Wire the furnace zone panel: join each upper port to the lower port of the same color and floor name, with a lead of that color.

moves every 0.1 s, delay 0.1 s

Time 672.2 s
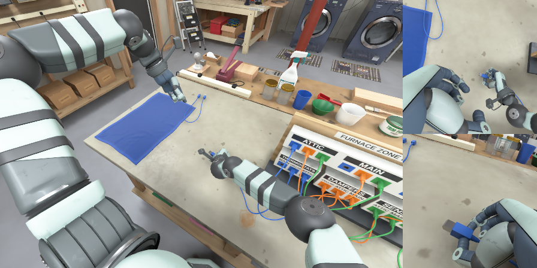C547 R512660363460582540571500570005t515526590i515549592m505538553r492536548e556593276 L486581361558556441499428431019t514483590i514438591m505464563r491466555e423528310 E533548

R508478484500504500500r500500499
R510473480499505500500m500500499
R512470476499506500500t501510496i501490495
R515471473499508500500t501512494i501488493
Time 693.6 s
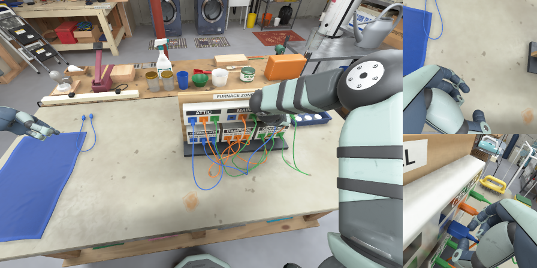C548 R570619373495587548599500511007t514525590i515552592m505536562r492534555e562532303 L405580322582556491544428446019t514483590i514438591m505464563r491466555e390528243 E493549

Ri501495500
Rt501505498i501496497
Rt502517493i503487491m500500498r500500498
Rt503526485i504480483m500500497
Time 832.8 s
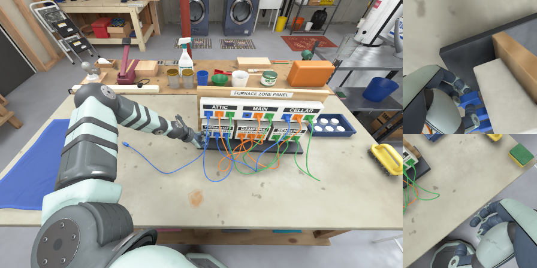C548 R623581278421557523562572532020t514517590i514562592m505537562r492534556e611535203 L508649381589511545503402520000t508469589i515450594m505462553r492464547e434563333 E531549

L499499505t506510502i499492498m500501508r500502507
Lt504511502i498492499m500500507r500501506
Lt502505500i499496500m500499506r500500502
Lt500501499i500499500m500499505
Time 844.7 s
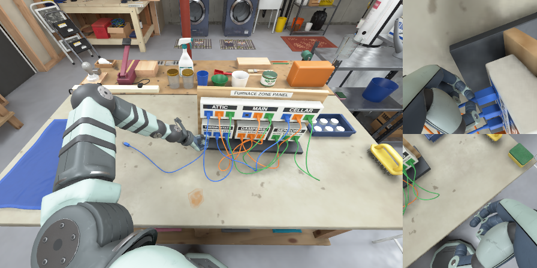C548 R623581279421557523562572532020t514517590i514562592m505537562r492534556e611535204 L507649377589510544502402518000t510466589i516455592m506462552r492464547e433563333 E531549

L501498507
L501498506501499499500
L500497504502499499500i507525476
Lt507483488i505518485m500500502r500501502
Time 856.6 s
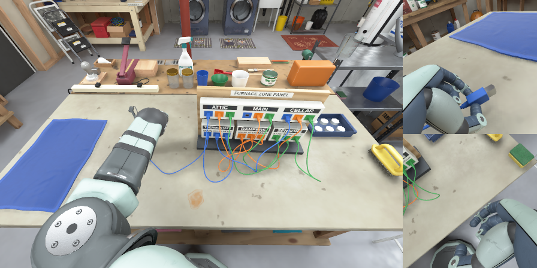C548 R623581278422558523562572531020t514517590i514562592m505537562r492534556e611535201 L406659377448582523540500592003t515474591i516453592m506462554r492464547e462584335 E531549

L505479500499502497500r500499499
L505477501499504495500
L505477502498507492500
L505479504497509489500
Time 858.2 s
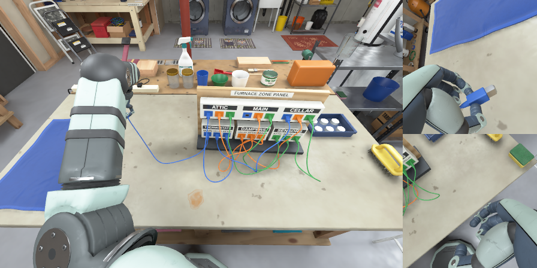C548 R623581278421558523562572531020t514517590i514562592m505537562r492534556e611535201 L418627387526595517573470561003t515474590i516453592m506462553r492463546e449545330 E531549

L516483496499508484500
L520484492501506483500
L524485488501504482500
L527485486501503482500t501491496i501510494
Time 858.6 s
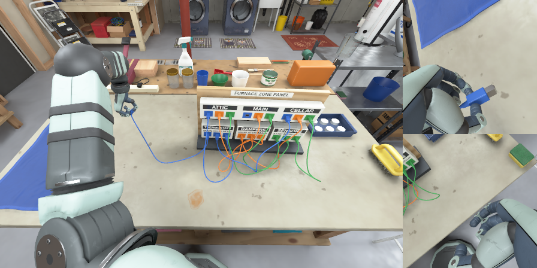C548 R623581278421558523562572531020t514517590i514562592m505537562r492534556e611535201 L427619385550586513570451553003t515474590i516453592m506462553r492463546e442539326 E531549

L527485486501503482500t501489495i501511493
L527485487502503482500t501487494i501512492
L527485487502503482500t502486493i501514490
L527485486501503482500t502487495i501513492
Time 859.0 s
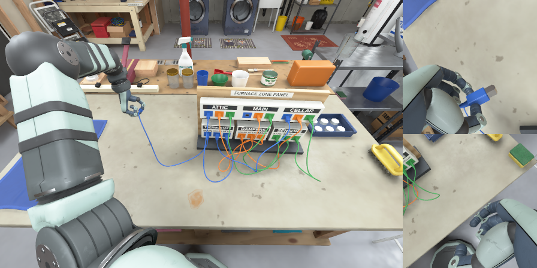C548 R623581278421558523562572531020t514517590i514562592m505537562r492534556e611535201 L440612380572568512556433548003t514473590i517453592m506462553r492463546e433532319 E531549

L528486485502503482500t502486493i502514490
L529487484503502482500t503484492i503515489
L531489480505501484500t503483491i504517488
L532492476507500488500t502484492i503515490e475498478
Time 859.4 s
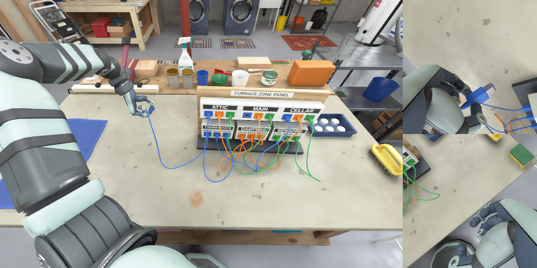C548 R623581278421558523562572531020t514517590i514562592m505537562r492534556e611535201 L453606374588546511538418543003t515474591i515453592m506462553r492463546e421531311 E531549

L528495477507498492500t502482491i504516489e493487481
L522498480507497494500t501482490e510478487
L520498481507497495500e518477491
L522498480507497495500t501487493i503513492e520479491
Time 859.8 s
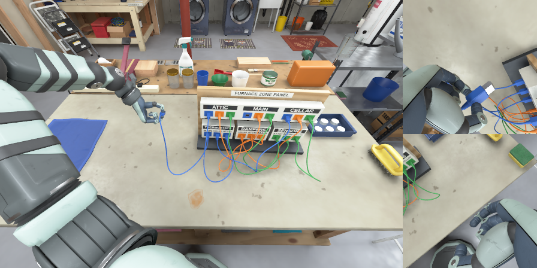C548 R623581278422558523562572531020t514517590i514562592m505537562r492534556e611536202 L466604365592534518527410534003t516473591i515453592m506462553r492463546e417526303 E531549

L529498474510496493500t501486492i503513491e523478489
L536498467513495492500t501484491i504515490e526477488
L539497463514494492500t501483490i504516488e527480489
L540498464513494492500e531485496
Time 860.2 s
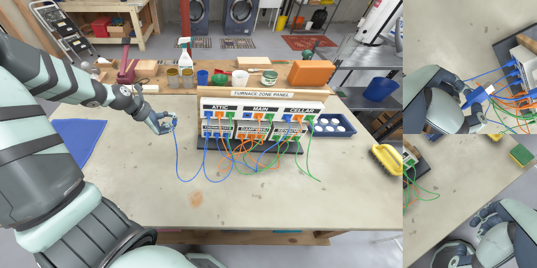C548 R623581278422558523562572531020t514517590i514562592m505537562r492534556e611535201 L480603353593521529516403520003t516473591i515453592m506462553r492463546e427515298 E531549

L541500469512495493500e539490506
L542501477511496494500e544496513
L542504487507497496500e540502516
L543506495505498497500e537506516
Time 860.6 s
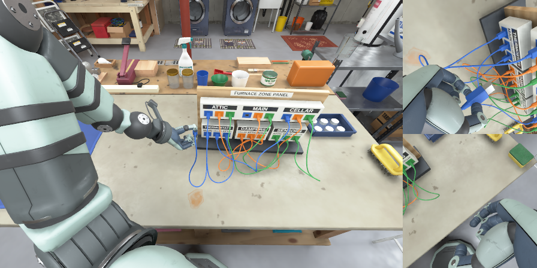C548 R623581278422558523562572531020t514517590i514562592m505537562r492534556e611535202 L499602342592506538505400504003t516473591i515453592m506462553r492463546e443510300 E531549

L544506502t500485492i503514491e540507514
L544507508t500487493i503513492
L544508510t499492496i502509495
L544508511i502508495
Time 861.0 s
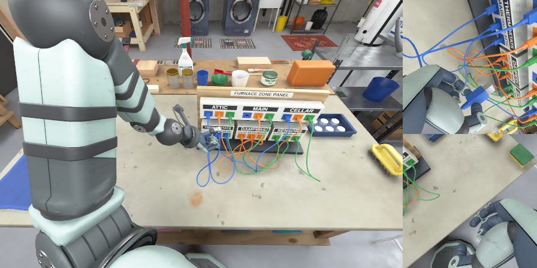C548 R623581278422558523562572531020t514517590i514562592m505537562r492534556e611535201 L519606344592503540503400501003t516473591i515453592m506462553r492463546e461513305 E531549

L539509514t500491495i502509494e531512506
L534511518t501491496i501509495e525515509
L527512522t501490496i500510495
L523512524t501491496i499509495
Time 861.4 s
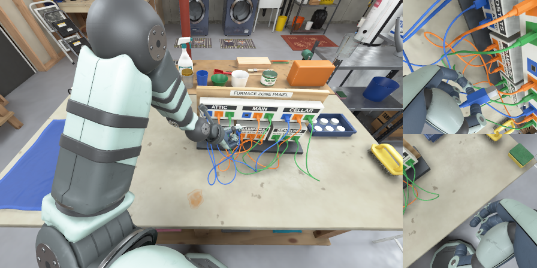C548 R623581278421557523562572531020t514517590i514562592m505537562r492534556e610535201 L536610352592503540503400501003t514473590i519453592m506462553r492463546e475519308 E531549

L518512525
L514510523
L509508520
L506506516
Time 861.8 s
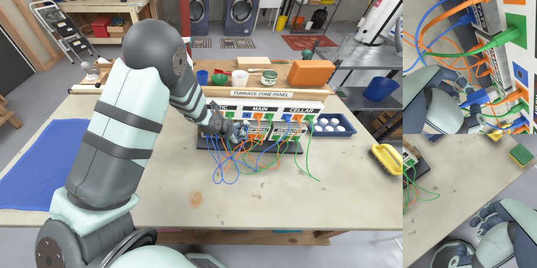C548 R622581278421558523562572531020t514517590i514562592m505537562r492534556e610535201 L544615362592503540503400501003t514473591i518453593m506462553r492463546e481527313 E531549

L502503510
L500501506
hold
hold
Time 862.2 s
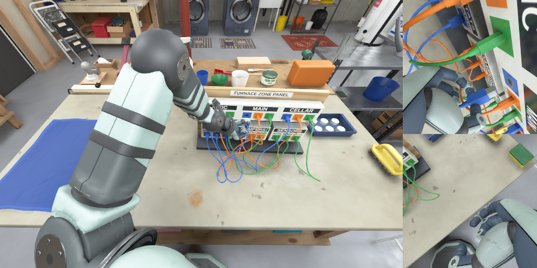C548 R622581278421558523562572531020t514517590i514562592m505537562r492534556e610535201 L546617367592503540503400501003t514473591i518453593m506462553r492463546e482530316 E531549

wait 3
L498499500
hold
hold
L499499498499500500500
L501498493493502499500
L502498488487505497500
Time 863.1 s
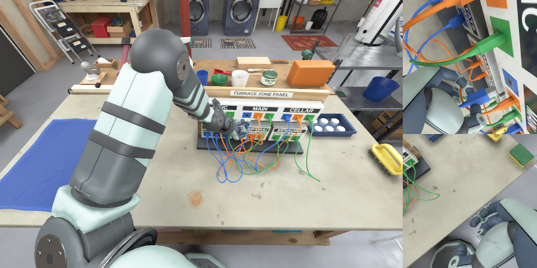C548 R622581278421557523562572531020t514517590i514562592m505537562r492534556e610535201 L546617366592504539503400503003t514473591i518453593m506462553r492463546e482530316 E531549

L501499491490504498500
hold
hold
hold
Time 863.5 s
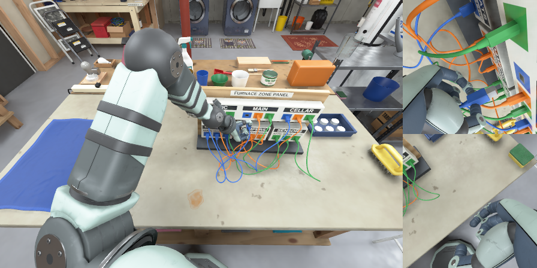C548 R623581278421558523562572531020t514517590i514562592m505537562r492534556e611535201 L547616363594506535501401514003t514473591i518453593m506462553r492463546e479530317 E531549

hold
L499499502
L499499504500500499500
L499499505
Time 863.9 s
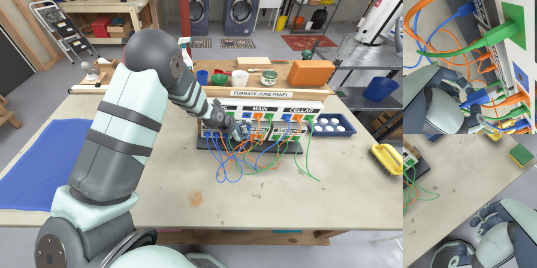C548 R623581278421557523562572531020t514517590i514562592m505537562r492534556e610535201 L547616364594506535501401514003t514473591i518453593m506462553r492463546e479531318 E531549

L499500505
L499500504
L499499504
L499499504
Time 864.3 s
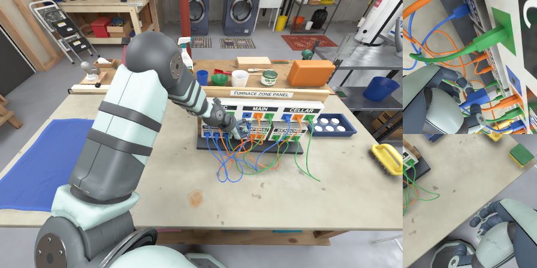C548 R623581278421557523562572531020t514517590i514562592m505537562r492534556e610535201 L547616366594506535501401514003t514473591i518453593m506462553r492463546e478532319 E531549

L499499504
L499499505
L498500505
L498500504
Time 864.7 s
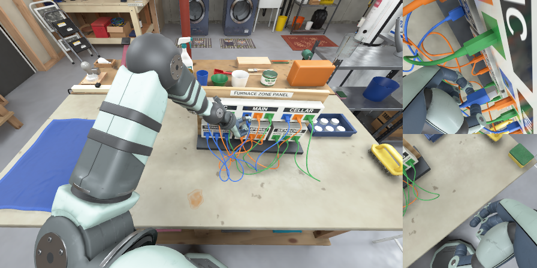C548 R623581278421557523562572531020t514517590i514562592m505537562r492534556e610535201 L547616368594506535501401514003t514473591i518453593m506462553r492463546e478533320 E531549

L499499505
L499499505
L499499504
L499499503
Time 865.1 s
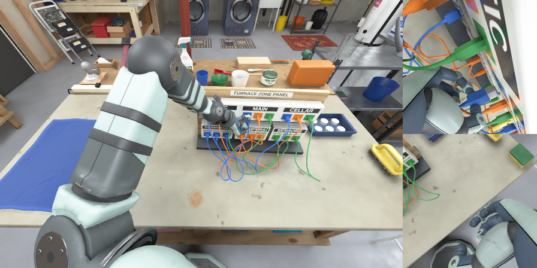C548 R623581278421557523562572531020t514517590i514562592m505537562r492534556e610535201 L547616371594506535501401514003t514473591i518453593m506462553r492463546e478534320 E531549

L499499502
L498499502
L498499502e504503501
L499500502
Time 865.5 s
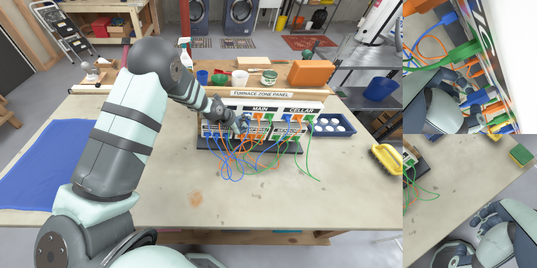C548 R623581278421557523562572531020t514517590i514562592m505537562r492534556e610535201 L547616372594506535501401514003t514473591i518453593m506462553r492463546e478534321 E531549

L500500501
L499500502
L499499503
L499499504
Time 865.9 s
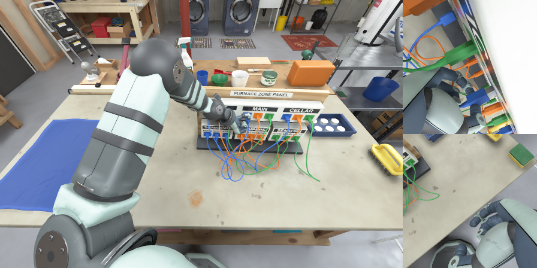C548 R622581278421557523562572532020t514517590i514562592m505537562r492534556e610536201 L548617373594506535501401514003t514473591i518453593m506462553r492463546e479535321 E531549

L498500500t502489495i500511493
Lt502487494i500512492
L498499499
hold
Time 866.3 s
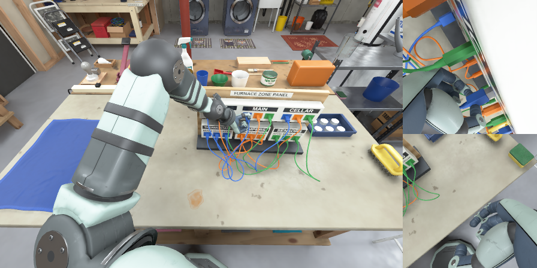C548 R623581278421557523562572531020t514517590i514562592m505537562r492534556e610536201 L548617373594506535501401514003t513474591i515453593m506462553r492463546e479535321 E531549

hold
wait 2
L499500501501501501500t503485493i503514491
L498500505502502502500t503484492i503515490
L498499507501502502500
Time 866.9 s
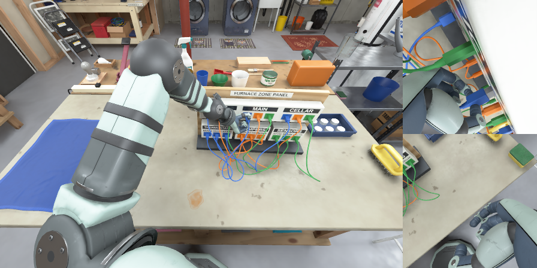C548 R623581278421558523562572531020t514517590i514562592m505537562r492534556e610536201 L548617373594506534502401513003t513474591i515453593m506462553r492463546e479535321 E531549

L498498508499501501500t504481490i504518487
L498499507497500501500t504478487i505520484
L498498508497499500500t505476484i506522481
L498498508497499500500t505474482i506524478
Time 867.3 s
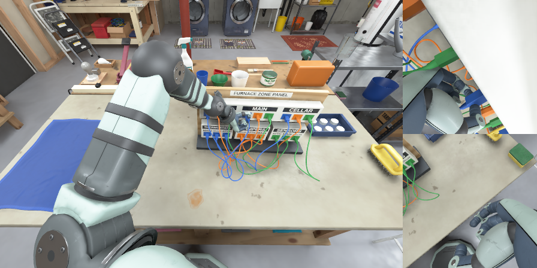C548 R622581278421557523562572532020t514517590i514562592m505537562r492534556e610536202 L548616375594509532504401515002t513473590i515453593m506462553r492463546e479536322 E531549

L498498508497499500500t507473481i507526475
L498498509498499500500
L498498510499500500500
L497498510i507527474
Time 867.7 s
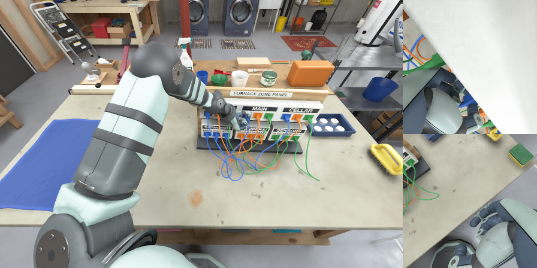C548 R623581278421557523562572532020t514517590i514562592m505537562r492534556e611536203 L548616376594510532504402519001t511471590i515452593m506462553r492463546e478537324 E531549

L497498511500499500500
L497498511
L498498511
hold
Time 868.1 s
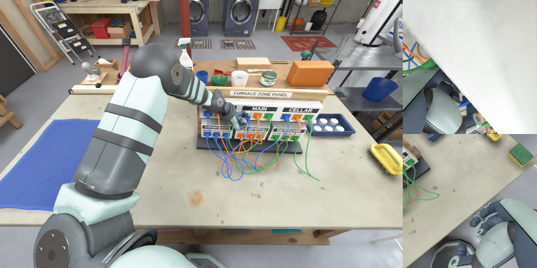C548 R623581279421557523562572532020t514517590i514562592m505537562r492534556e610536203 L548616377594511532504402521001t510470589i515451593m506462553r492463546e477538325 E531549

L499499511
L499500511
hold
hold
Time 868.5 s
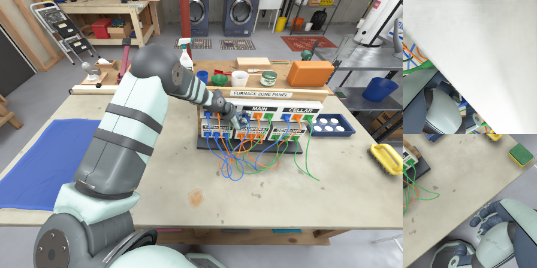C548 R623581279421557523562572532020t514517590i514562592m505537562r492534556e611536204 L548616377594510532504402521000t510470589i515451593m506462553r492463546e478538325 E531549

hold
L497499511501500500500
L497499512501501500500
L496499512501502501500
L496499512
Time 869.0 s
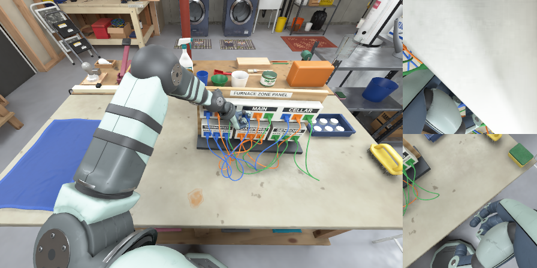C548 R623581279421557523562572532020t514517590i514562592m505537562r492534556e611536204 L548616378595510530504402521000t509470589i515451593m506462553r492463546e477539326 E531549

L495499512501501500500
L495499513501501500500
L495499513501501500500
hold
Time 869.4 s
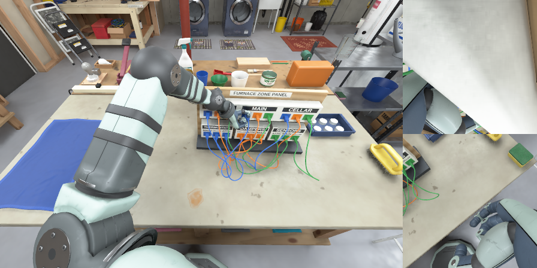C548 R622581279421557523562572532020t514517590i514562592m505537562r492534556e610536204 L548616378596511527505402521000t509469589i515451593m506462553r492463546e476540326 E531549

hold
L495500512501499500500
hold
hold
hold
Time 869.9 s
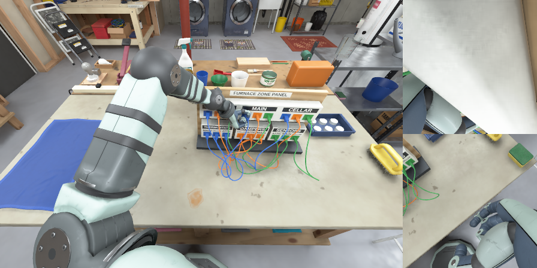C548 R622581279421557523562572532020t514517590i514562592m505537562r492534556e610536204 L548616378595511528505402521000t510469589i515451593m506462553r492463546e476540327 E531549

L497500504
L495500506
L495500505
L494500504t506480487i505523483
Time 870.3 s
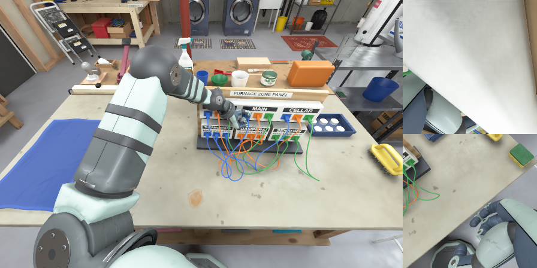C548 R622581279421557523562572532020t514517590i514562592m505537562r492534556e610535203 L548616377595511528505402521000t510470589i515451593m506462553r492463546e476539325 E531549

L494500503501500500500t502493497i501509496
Lt500501500i500501500
Li500499500
Lt500501500
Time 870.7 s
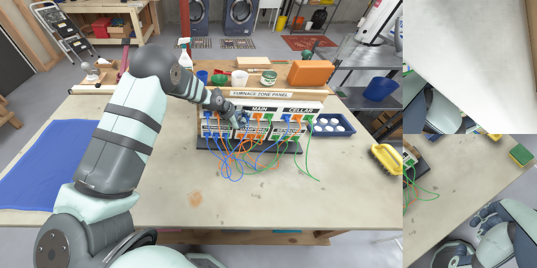C548 R622581278421557523562572531020t514517590i514562592m505537562r492534556e610536202 L547616377595511528505402520002t510471589i515449593m506462553r492463546e476538324 E531549

Lt500501500i500500499
Lt500503500i500498499
Lt502507501i500494499m500501503r500501502
Lt503506501i500493499m500501506r500502505
Lt503504501i500496499m500501506r500502506
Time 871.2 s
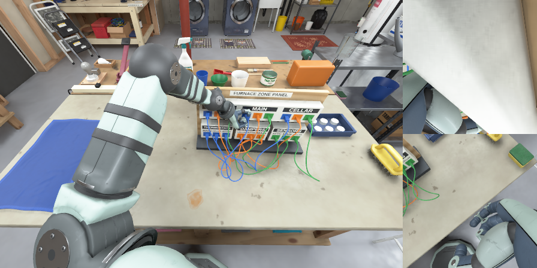C548 R622581278421557523562572531020t514517590i514562592m505537562r492534556e610536201 L547616377595511529505402520009t511475589i515445592m506463554r492464548e476538324 E531549

Li499500500m500500505r500502505
L493500500t502500501i500501500m499500505r500501504
L491500497i500501500m499499506
L487501491r500500502
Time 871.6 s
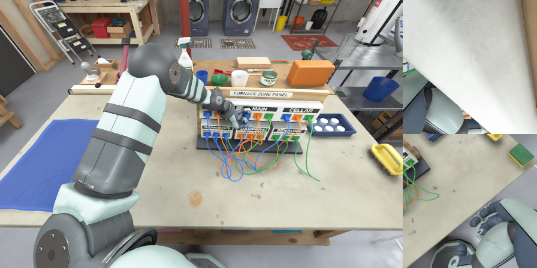C548 R622581278421557523562572531020t514517590i514562592m505537562r492534556e610536201 L547615377595510528505402520012t514478590i514443592m505464559r492467554e476538324 E531549

L483502485m500499503
L479501477m501500500
L479500468m500500499
L480499461
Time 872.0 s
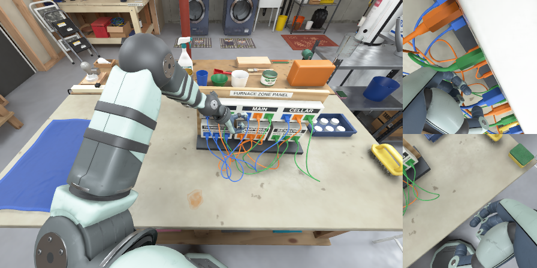C549 R622581278421558523562572531020t514517590i514562592m505537562r492534556e610536200 L542616368595511528505402520012t514477591i514443592m505463563r492467555e474533321 E531549

L483498458e499482486
L481497459501502501500e498482485
L477494463503504501500t500502500i500499500e492483487
L469490472505507502500t499506500i499495500
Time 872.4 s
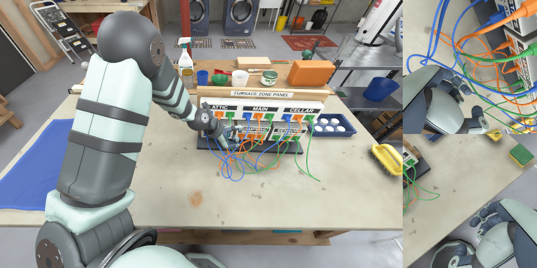C548 R623581278421557523562572531020t514517590i514562592m505537562r492534556e610535201 L534615351596511526506402518012t514477591i514443592m505463562r492467555e472525315 E531549

L461487480506510502500
L454484487507512503500
L451482491508514503500
L451481493508514503500
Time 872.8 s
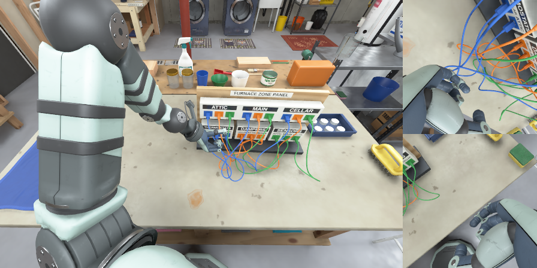C548 R622581278421558523562572531020t514517590i514562592m505537562r492534556e611536201 L517609342598513513512401507020t514483591i514438592m505463562r492467555e463517309 E531549

L451481493508514503500
L452481493509514504500e482488481
L452481494509514504500e497490484
L452481494509514504500e508493490
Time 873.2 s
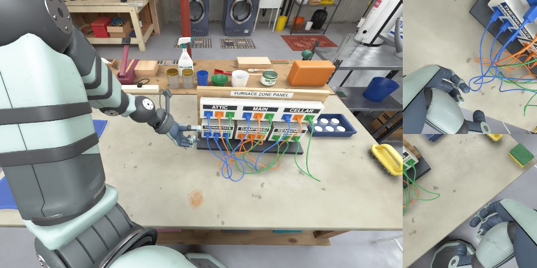C548 R623581278421558523562572531020t514517590i514562592m505537562r492534556e611536201 L496601339598518494518402490020t513483591i514438592m505463562r492467555e451511301 E531549

L452481494509514503500e512497496
L451481493509514503500e509500500
L452481493508514503500e497499499
L457483494507512503500e488498496
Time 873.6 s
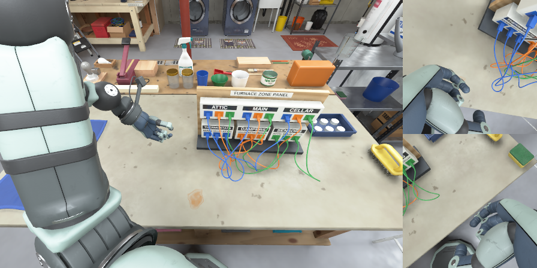C548 R623581278421557523562572531020t514517590i514562592m505537562r492534556e611536202 L474593335594526477520406473020t513483591i514438592m505463562r492467555e454509298 E531549

L463486495507510502500
L473490496505508502500
L483493497503505501500
L492497498
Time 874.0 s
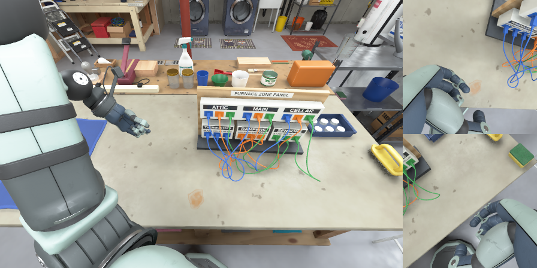C548 R623581278422558523562572531020t514517590i514562592m505537562r492534556e611536202 L461588333588532466518409462020t513483591i514438592m505463562r492467555e450508296 E531549

L498499499
hold
hold
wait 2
L500500499
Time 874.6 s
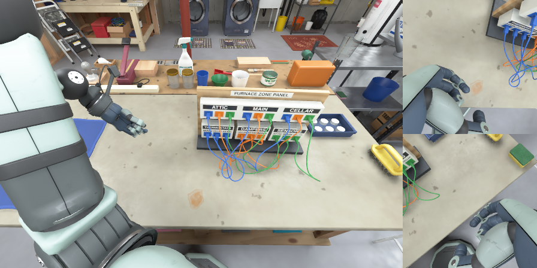C548 R623581278421558523562572531020t514517590i514562592m505537562r492534556e611536202 L459588332588532466518409462020t513483591i514438592m505463562r492467555e448507295 E531549

hold
hold
hold
L499500499
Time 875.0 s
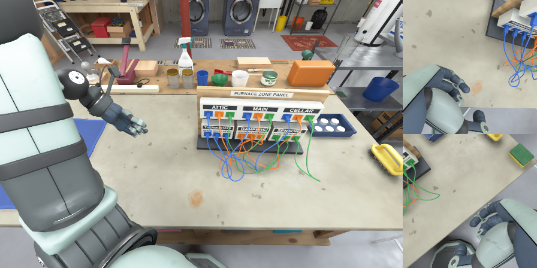C548 R623581278421558523562572531020t514517590i514562592m505537562r492534556e611536202 L459588332588532466518409462020t513483591i514438592m505463562r492467555e448507295 E531549

hold
hold
hold
hold
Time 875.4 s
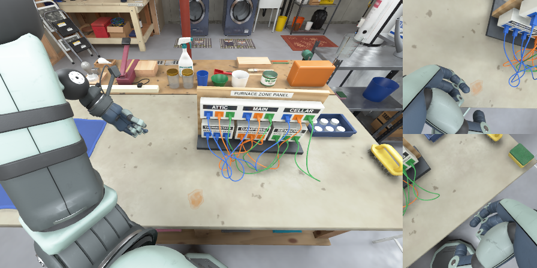C548 R623581278421558523562572531020t514517590i514562592m505537562r492534556e611536202 L459588332588532466518409462020t513483591i514438592m505463562r492467555e448507295 E531549

hold
hold
hold
hold
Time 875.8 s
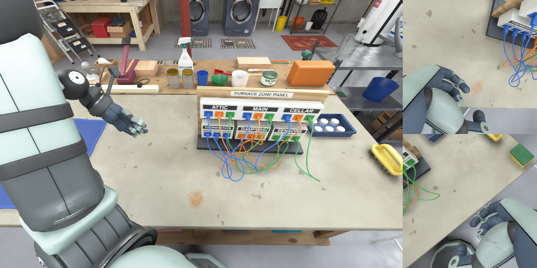C548 R623581278421558523562572531020t514517590i514562592m505537562r492534556e611536202 L459588332588532466518409462020t513483591i514438592m505463562r492467555e448507295 E531549

done
